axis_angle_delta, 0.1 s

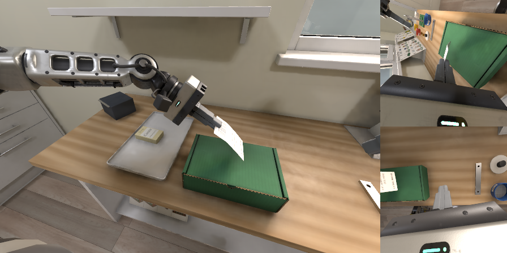R 407 -220 210, 36 9 -93, 23 -97 0, 0. L 414 70 179, 9 -83 -55, -8 54 -84, 0. Base. Head 20 39. Camera 120 30 401, 73 27 -62, 35 -94 0

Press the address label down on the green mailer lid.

right position: 0.0 3.6 -1.4; rotation: 0.00 0.00 1.00 7.5; gripper: 0.4
left position: -0.8 -3.4 -1.2; rotation: -0.18 -0.39 -0.90 1.7; gripper: 0.0
